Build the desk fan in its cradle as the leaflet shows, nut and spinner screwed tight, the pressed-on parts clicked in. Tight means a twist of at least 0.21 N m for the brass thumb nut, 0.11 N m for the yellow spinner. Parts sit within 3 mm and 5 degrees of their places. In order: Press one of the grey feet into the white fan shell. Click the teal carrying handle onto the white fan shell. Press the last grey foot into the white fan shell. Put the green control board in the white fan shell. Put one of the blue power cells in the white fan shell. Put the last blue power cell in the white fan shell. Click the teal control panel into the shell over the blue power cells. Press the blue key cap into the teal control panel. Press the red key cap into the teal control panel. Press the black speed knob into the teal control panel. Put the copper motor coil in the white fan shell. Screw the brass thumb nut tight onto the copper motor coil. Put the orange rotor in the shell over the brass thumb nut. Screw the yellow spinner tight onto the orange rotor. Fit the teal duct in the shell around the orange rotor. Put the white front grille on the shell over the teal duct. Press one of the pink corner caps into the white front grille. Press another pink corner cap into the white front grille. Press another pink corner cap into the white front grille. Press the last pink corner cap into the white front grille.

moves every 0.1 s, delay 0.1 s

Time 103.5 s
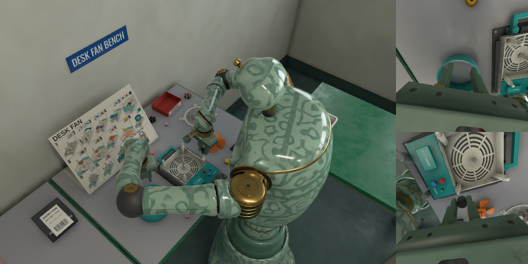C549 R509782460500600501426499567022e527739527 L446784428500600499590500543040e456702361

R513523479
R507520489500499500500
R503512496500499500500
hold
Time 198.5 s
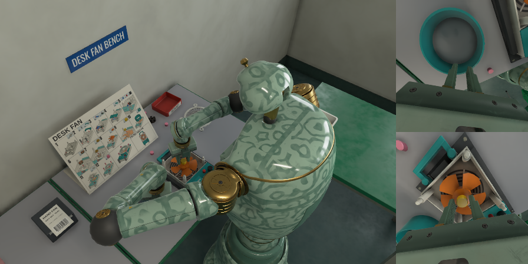C549 R484793460500600499592501538032e542743503 L463789405500600500600500509022e441704343

R501500500500454500500
R500500500500443500500e502506497
R500500500500441500500
R500499500500441500500e501506496
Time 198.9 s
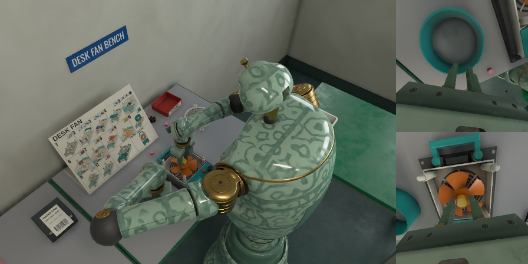C549 R484793459500600498548502588032e543745503 L463789405500600500600500509022e441704343

R500499500500441500500
R501500499500441500500
R501500500501441500500e502505495
R500499500501440500500
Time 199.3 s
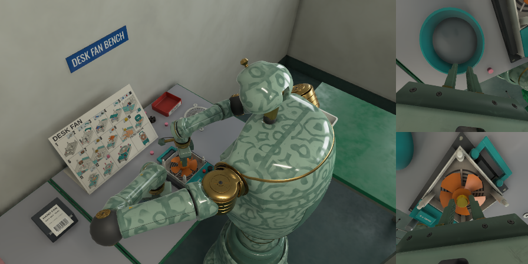C549 R484793459500600498464502593032e543747502 L463789405500600500600500509022e441704343

R500499500500445500482
R500500500500466500500
R501500500500487500500
hold
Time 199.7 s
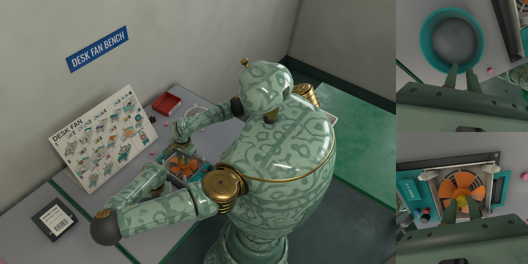C549 R484793459500600498415501553025e544748500 L463789405500600500600500509022e441704343

R501500500500503500500
R501500500500522500500e500502500
R500500500500543500500
R500500500500553500500
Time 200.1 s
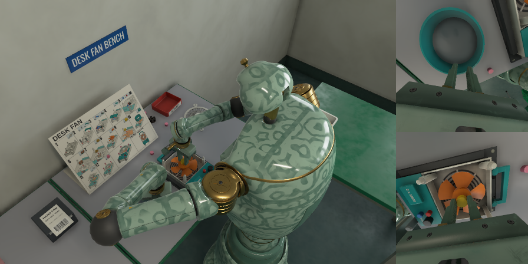C549 R484793459500600498428501569025e544748500 L463789405500600500600500509022e441704343

R501500500500555500500e499496502
R501500500500555500500
R500500500500555500500
R500500500500556500500
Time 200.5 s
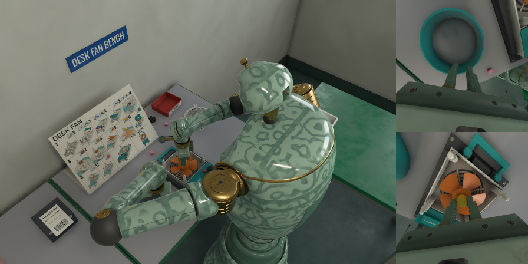C549 R484793460500600499499501600026e543746501 L463789405500600500600500509022e441704343

R501500500500555500500e500498502
R501500500500555501500
R501500500500552500500
R500500500500533500500
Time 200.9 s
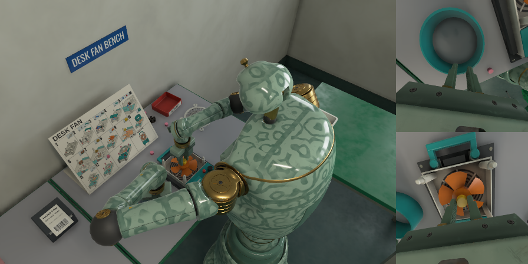C549 R484793459500600498576501565025e543744503 L463789405500600500600500509022e441704343

R500500500500513500500
hold
hold
R500500500500512500500
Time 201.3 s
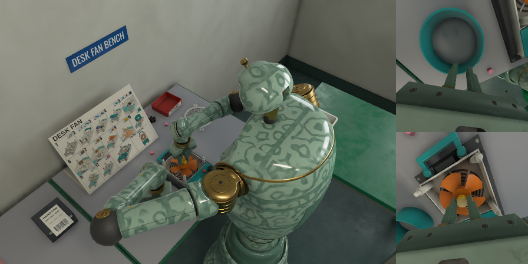C549 R484793459500600498583501556024e542744503 L463789405500600500600500509022e441704343

R500500500500522500500
R500500500500517500500
hold
hold
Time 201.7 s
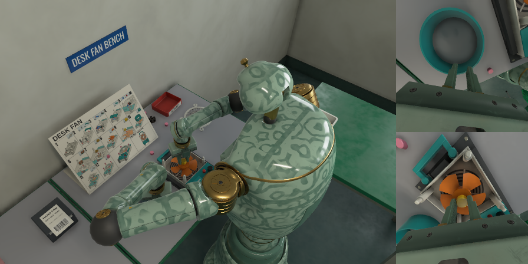C549 R484793460500600498592501539025e542743504 L463789405500600500600500509022e441704343

R500499500500501500510
R500499500500501500508
hold
hold
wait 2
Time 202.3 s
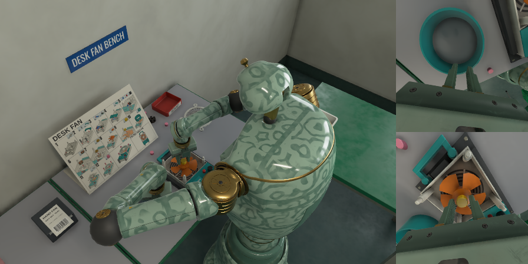C549 R484793460500600498592501539032e542743504 L463789405500600500600500509022e441704343

R501500500500497500500
R501500500500476500500e502505497
R501500499500454500500
R500500499500444500500
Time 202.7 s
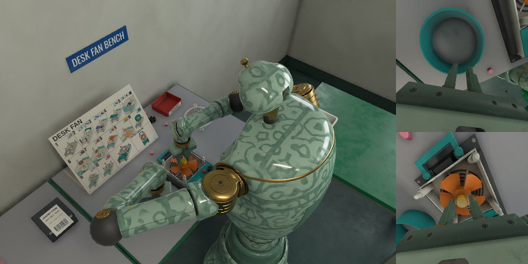C549 R484793460500600498580501559032e542743503 L463789405500600500600500509022e441704343

R500500500500441500500e502506497
R500499500500441500500
R501499500500442500500
R501499499500441500500e502506496
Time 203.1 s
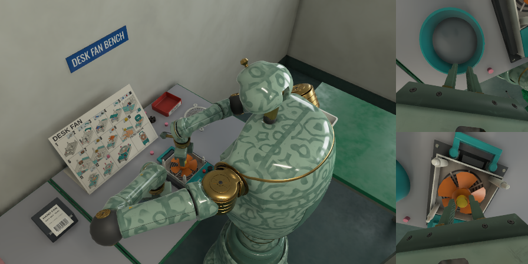C549 R484793460500600498496502600032e543746502 L463789405500600500600500509022e441704343

R501500499500441500500
R500500500500442500500
R500500501500445500482
R500500500500465500500
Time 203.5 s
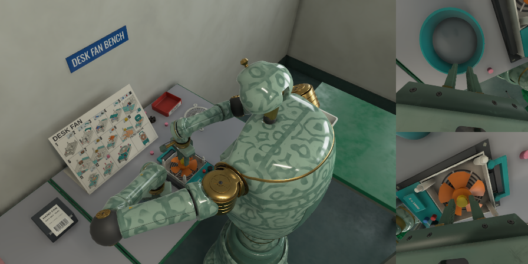C549 R484793460500600498428501570030e544748501 L463789405500600500600500509022e441704343

Re502504497
hold
R501500500500504501500
R501500500500522500500
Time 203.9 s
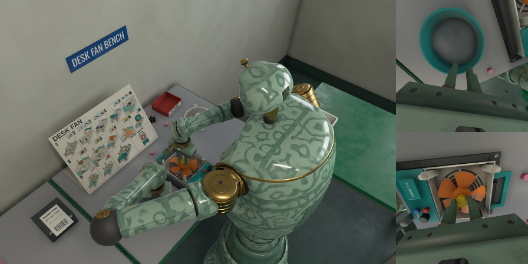C549 R484793460500600498416501554025e544749500 L463789405500600500600500509022e441704343

R500500500500542500500
R500500500501552500500
R501500500500554500500e499497502
R501500500500555500500
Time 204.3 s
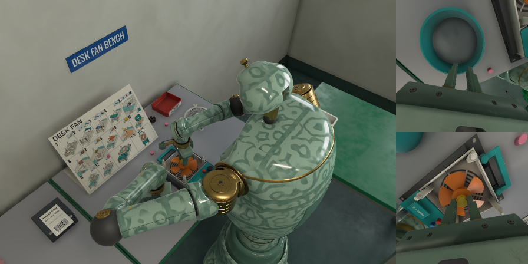C549 R484793460500600499461501592025e543747501 L463789405500600500600500509022e441704343

R501500500500555500500
R500500500500555500500
R500500500500555500500e499498502
R500499500500555500500
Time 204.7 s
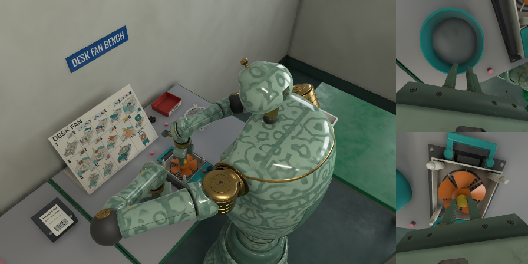C549 R484793460500600499539501592025e543745502 L463789405500600500600500509022e441704343

R501499500500552501500
R501499500500533501500
R501499500500513500500
R500499500
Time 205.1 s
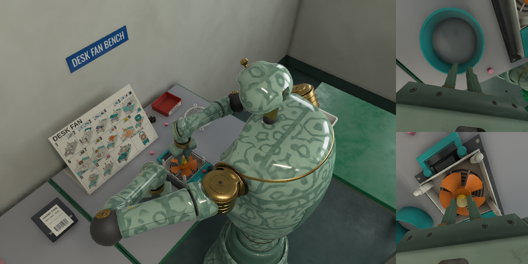C549 R484793459499600498583501556024e542744503 L463789405500600500600500509022e441704343

hold
R500499500500503500500
R500499500500512500500
R500499500500521500500
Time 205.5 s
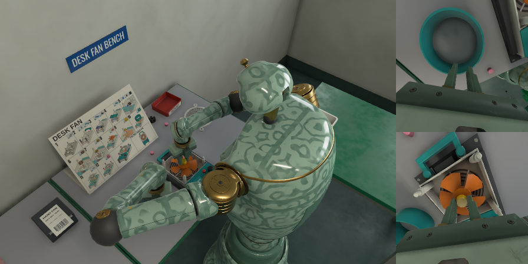C549 R484793459500600498587501550025e542743504 L463789405500600500600500509022e441704343

R500499500500516500500e500500499
hold
hold
hold
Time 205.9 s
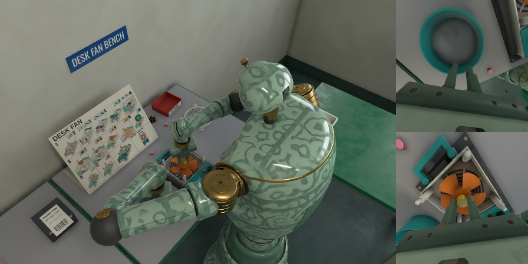C549 R484793460500600498592501538024e542743503 L463789405500600500600500509022e441704343

R501499500500502500510
R501499500500502500508
hold
R500500500
R500493500 L503497503
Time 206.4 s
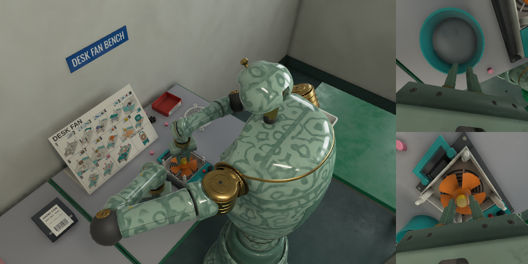C549 R484793460500600498593501537032e542743503 L463789405500600500600500509022e441704343

R500480500500499500500 L508492508
R502473507501494500500 L513491514
R505475518500487500500 L517496519
R507481530500478499521e513493519 L518501519
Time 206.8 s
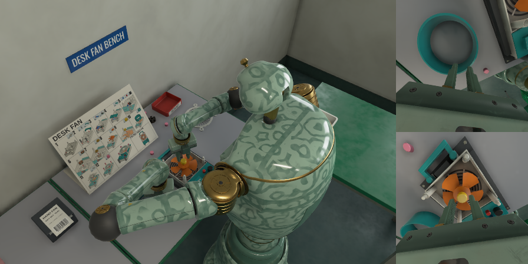C549 R484785461500600499590501543032e542737508 L466787410500600500600500509022e439703350

R510488541500470499500e520499520 L515503516
R511493546500465499500e525502521 L510502510500500500500
R512495549500462499500e526504519
R512499549500462499500e526507515
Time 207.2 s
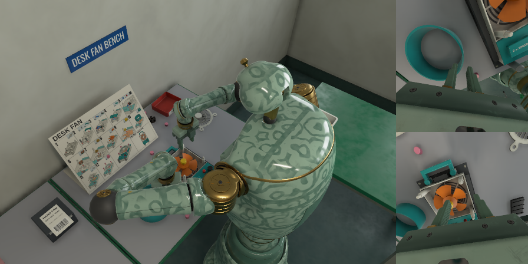C549 R488780477500600498567501574053e549737515 L472788415500600500600500509022e438704358

R511505549500463500500e526510510
R511510548501463500500e525512506
R512514547501463500500e523514503
R511515547501463499500e520514501
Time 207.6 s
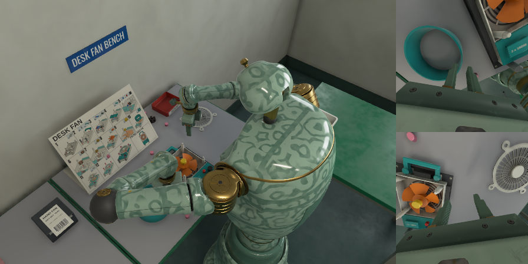C549 R492782498500600499518501598053e560741520 L472788415500600500600500509022e438704358

R511515547501464499500e517511499
R511515547500464500500
R511516547500464500500
R510516546501464500500
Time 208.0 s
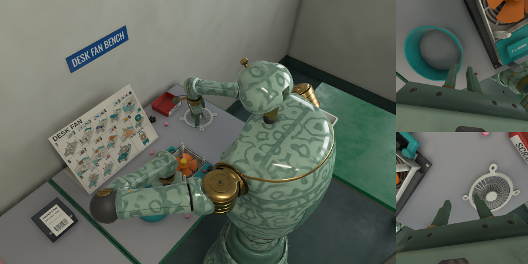C549 R497789519500600499465501594053e568746520 L472788415500600500600500509022e438703358

R509515544501466500500
R508515536500471500500
R506514525501480500500
R503511514501489501500
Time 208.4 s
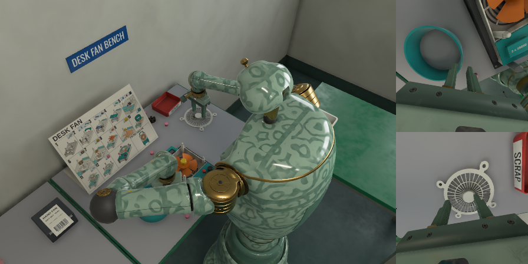C549 R502797539501600499423501563053e571747520 L472788415500600500600500509022e438704358

R500505505
R499501501501499500500
hold
R500499499500500500500
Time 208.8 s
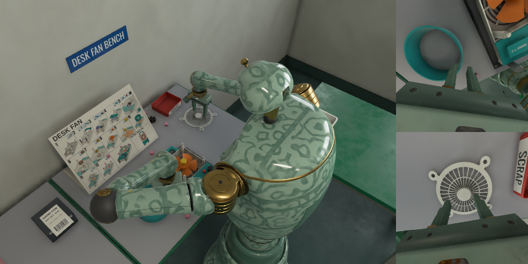C549 R502799541500600500419500558053e571747520 L472788415500600500600500509022e438704358

hold
hold
hold
L500509500
L499518500
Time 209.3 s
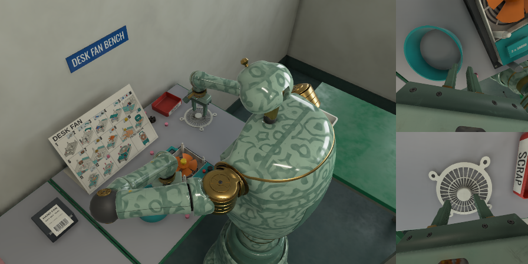C549 R502799541500600500419500558053e571747520 L472788415500600500600500509022e438704358

L499521499
L499519499
L500513499
L500507500
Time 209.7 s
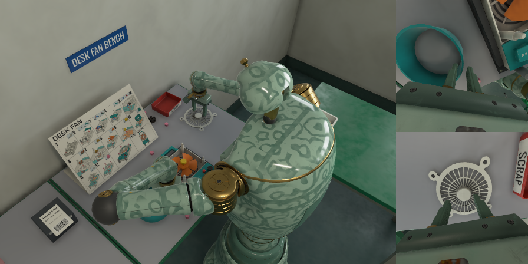C549 R502799541500600500419500558053e571747520 L471796415500600500600500509022e438709359

hold
hold
L501499499500500500478
hold
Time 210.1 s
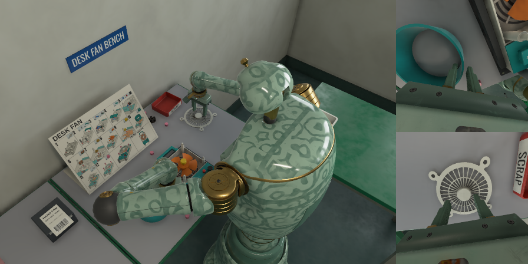C549 R502799541500600500419500558053e571747520 L471798415500600500600500509022e438710360

hold
L500500500
L500498500
L502488502500501500500
L505475506500503500500
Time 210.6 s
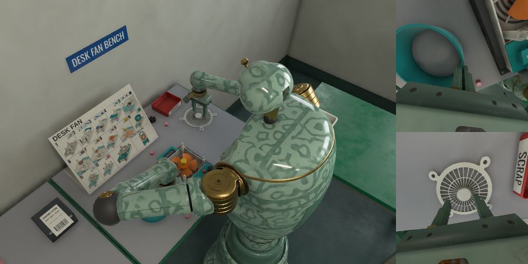C549 R502799541500600500419500558053e571747520 L472798415500600500600500509003e438710360

L511466514500509500500
L517462522500515500500
L521461527500518500500
L523463528500518500500
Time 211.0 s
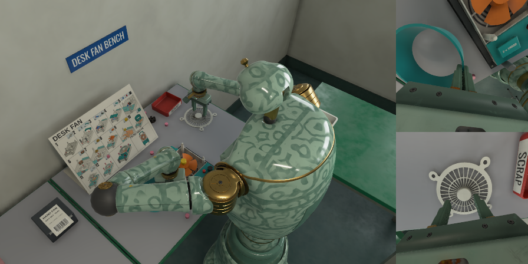C549 R502799541500600500419500558053e571747520 L477783422500600500600500493003e437699369

L523470528500519500500
L523478529500519500500
L523489529500519500500
L522496528501519500500
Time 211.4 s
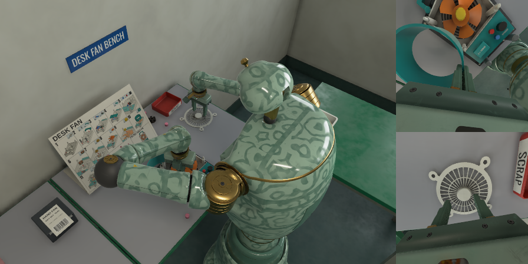C549 R502799541500600500419500558053e571747520 L487771435500600499594500465003e440693387

L522501527501518500500
L521506526501517500500
L517519521500514500500
L512529515500510500500
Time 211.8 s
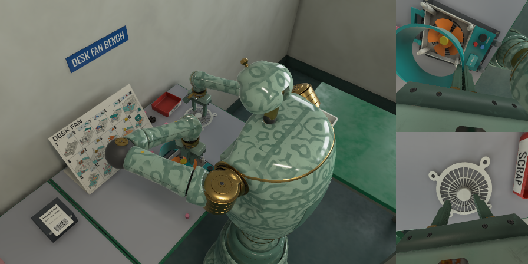C549 R502799541500600500419500558053e571747520 L496773446500600500581500441003e445697401

L506529507501505500500
L502522502501502501500
L500511500
L500504500
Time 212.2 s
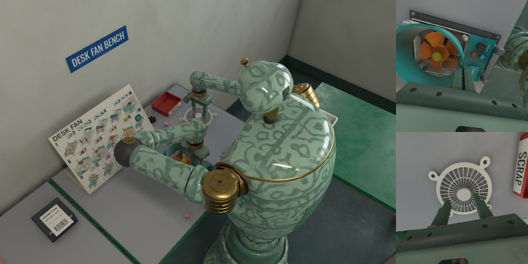C549 R502799541500600500419500558053e571747520 L498783449500600500576500436003e446704405

hold
hold
hold
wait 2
R498506500 L500501499501500496500
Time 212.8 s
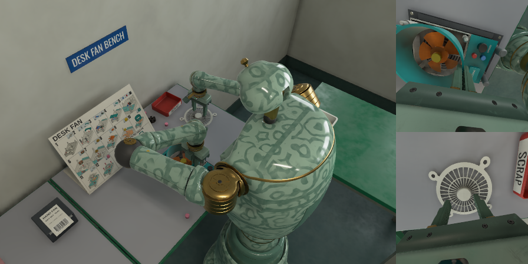C549 R502799541500600500419500558053e571747520 L498784449500600500577500436003e447705405

R495513501499500500500 L500504499501500493500
R495516500 L499506499501500495500
R498515500499500500500 L500505499501500498500
R500510500 L499503499
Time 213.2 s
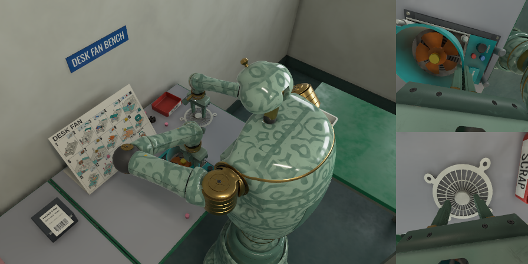C549 R500803541500600499419501558053e569748518 L498786449507600501576495436003e445708401

R500505500500500501473 L497502499
L498503500500500502500
L501505500500500504500
L503508500500500505500
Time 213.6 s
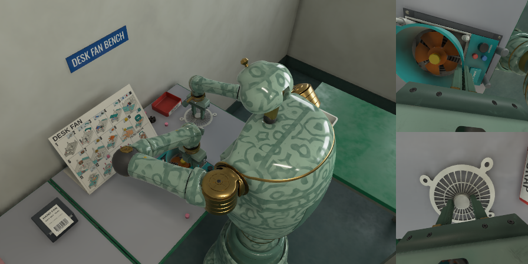C549 R500807541500600498419501558037e568749518 L497788449506600501576496435003e445709400

L503510500500500505500
L502512500
L501512500
L501511499
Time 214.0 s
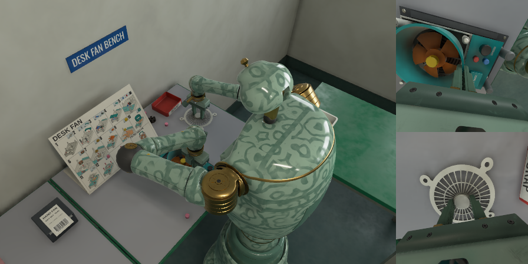C549 R500807542500600498419501558037e568749518 L498792449500600501576500435003e447711404

L500508499
hold
L500501500
R500500499
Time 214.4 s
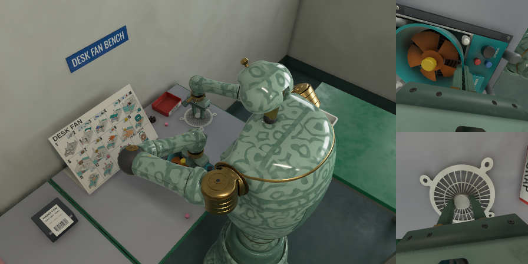C549 R500807542500600498419501558037e568749518 L498796449500600500576500436003e447713404

L501501500500500500500
hold
L500501500500500500510
hold
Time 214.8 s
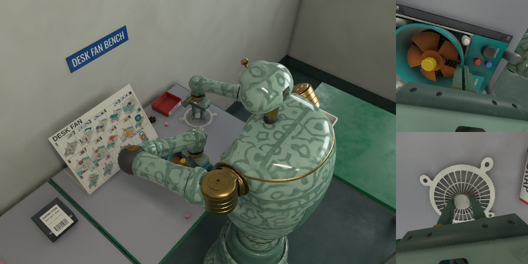C549 R500807541500600498419501558037e568749518 L499796449500600500576500436003e448713405

hold
hold
R501498500 L501497499
R500488498 L501486500
R499477494 L499475500
